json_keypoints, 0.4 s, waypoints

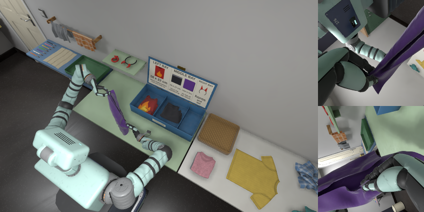R 412 70 259, -14 76 63, 45 62 -65, 0, tips 12 37 105, 18 40 105, 3 37 105. L 421 155 576, 46 -85 -25, 89 41 21, 0, tips 11 -39 102, 18 -44 105, 2 -43 104. Base. Camera 20 -422 1385, 48 28 -83, 51 -86 1
{"right": {"points": [428.7, -21.4, 183.7, 407.3, 64.0, 265.9, 416.3, 76.4, 253.0], "thumb": [11.7, 37.5, 105.0], "index": [18.3, 40.1, 104.9], "middle": [3.2, 37.4, 104.9]}, "left": {"points": [366.0, 257.3, 605.5, 429.8, 158.9, 577.9, 412.1, 150.7, 573.7], "thumb": [10.6, -39.3, 102.2], "index": [17.8, -43.6, 105.1], "middle": [2.1, -42.7, 103.7]}, "base": [0.0, 0.0, 0.000]}

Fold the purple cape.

{"right": {"points": [428.6, -21.0, 183.6, 407.1, 64.3, 265.9, 416.1, 76.7, 253.0], "thumb": [17.2, 71.5, 86.0], "index": [14.5, 18.4, 92.3], "middle": [4.3, 27.4, 98.5]}, "left": {"points": [366.0, 257.3, 605.7, 429.7, 158.9, 578.0, 412.0, 150.7, 573.8], "thumb": [16.7, -63.6, 88.3], "index": [15.8, -24.2, 94.9], "middle": [3.8, -35.3, 99.5]}, "base": [0.0, -0.1, 0.000]}
